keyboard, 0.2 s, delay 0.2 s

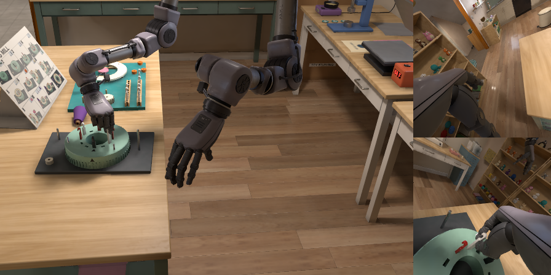R -317 829 1295, 5 100 -6, 60 -8 -80, 0, tips 14 38 124, 21 53 126, 5 44 63, -12 43 56, -28 40 51. L -19 620 823, 0 100 0, 72 0 69, 96, tips 15 12 123, 26 -105 124, 5 -106 125, -16 -106 122, -40 -102 103. Base. Camera 947, 2 55 84, 100 -3 0

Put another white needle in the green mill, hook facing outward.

R> f5
